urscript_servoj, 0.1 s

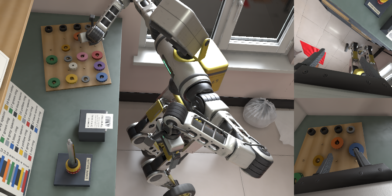R joints 77 88 -98 125 -138 101 128, 312 -507 65, 4 -71 -71, -100 -5 0, 65. L joints 11 105 24 125 124 -108 43, 261 336 285, 0 0 -100, 0 -100 0, 110. Torso joints 354. Base. Camera 626 829 1323, -29 -55 -78, -93 36 9
servoj([1.3441, 1.5380, -1.7029, 2.1899, -2.4153, 1.7700, 2.2307]) # right
rq_move(104) # right
servoj([0.1996, 1.8365, 0.4102, 2.1888, 2.1658, -1.8834, 0.7450]) # left
rq_move(0) # left
set_torso([0.354])
set_base([0.000, 0.000, 0.0000])

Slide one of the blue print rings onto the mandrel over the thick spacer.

servoj([1.3441, 1.5337, -1.7023, 2.1882, -2.4141, 1.7733, 2.2322]) # right
servoj([0.2044, 1.8304, 0.4085, 2.1896, 2.1634, -1.8879, 0.7458]) # left
set_base([0.000, 0.000, -0.0660])
